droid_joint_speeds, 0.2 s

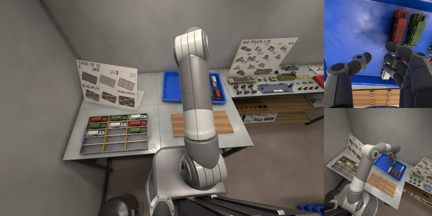R joints -9 47 -31 79 4 71 48, 693 -128 98, -1 -4 -100, -5 -100 4, 29, tips 0 -28 175, 30 25 178, 0 25 178, -30 25 178. Torso joints 695. Base. Head -5 57. Camera 10 151 770, 54 -4 -84, -8 -100 0

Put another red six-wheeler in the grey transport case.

[0.40, 0.50, 0.01, -0.92, -0.06, 0.52, -0.03, 0.81, 0.000, 0.000, 0.000, 0.000, 0.000, 0.000, 0.000, 0.000, 0.000, 0.000, 0.000, 0.000, 0.000, 0.000, 0.000, 0.00, 0.00, 0.00]
